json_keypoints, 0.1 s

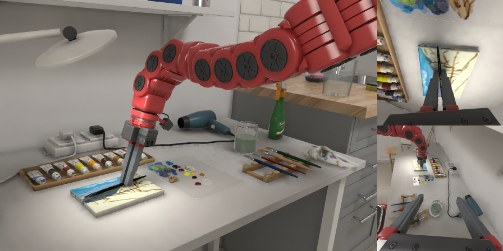R 650 -269 319, 34 75 -56, 94 -33 13, 80. L 673 282 29, 1 30 -95, -98 -19 -7, 6. Camera 2 665 388, 73 -62 -27, -64 -77 5
{"right": {"points": [608.7, -359.3, 386.3, 603.2, -252.8, 312.0, 696.8, -285.6, 325.4]}, "left": {"points": [671.9, 246.3, 143.4, 660.4, 279.8, 28.0, 686.1, 284.8, 29.8]}}

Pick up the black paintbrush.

{"right": {"points": [608.9, -359.2, 386.4, 603.5, -252.8, 312.0, 697.0, -285.6, 325.5]}, "left": {"points": [672.3, 246.1, 142.7, 663.9, 280.2, 27.5, 683.5, 284.0, 28.9]}}
